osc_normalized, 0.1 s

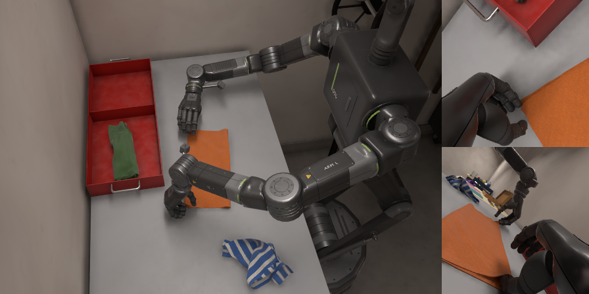R 507 -198 35, 17 63 -76, 20 73 65, 47, tips 15 15 125, 21 76 125, 4 77 125, -12 77 121, -28 79 109. L 562 111 28, -45 6 -89, -88 12 46, 22, tips 15 -28 124, 21 -64 125, 4 -65 125, -12 -65 122, -28 -67 109. Base. Camera 572 825 1234, -10 -61 -79, -99 16 0

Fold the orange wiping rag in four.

[-0.005, -0.026, 0.016, -0.012, -0.001, -0.003, -0.18, 0.000, 0.000, 0.000, 0.000, 0.000, 0.000, 0.000, 0.000, 0.000, 0.000, 0.000, 0.000, 0.000, 0.000, 0.000, 0.020, -0.003, 0.017, -0.002, -0.014, 0.001, 0.56, 0.000, 0.000, 0.000, 0.000, 0.000, 0.000, 0.000, 0.000, 0.000, 0.000, 0.000, 0.000, 0.000, 0.000, 0.000, 0.000, 0.000, 0.000]
